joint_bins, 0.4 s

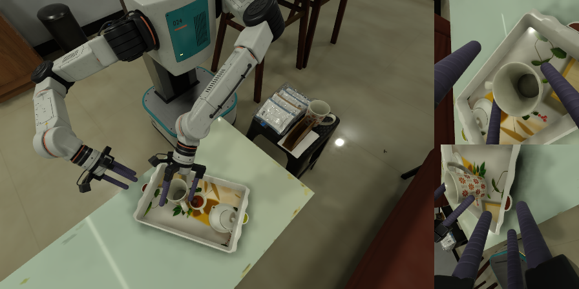R joints 118 138 67 127 76 78 -34, 372 -519 80, 58 34 -74, 11 -93 -34, 46. L joints 103 -20 65 72 75 27 3, 525 -444 95, 26 -69 -68, -93 1 -36, 105. Torso joints 304. Camera 781 -451 742, -39 33 -86, 68 73 -3

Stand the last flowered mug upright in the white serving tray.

128 128 128 128 128 128 128 101 128 129 128 129 128 128 128 231 128
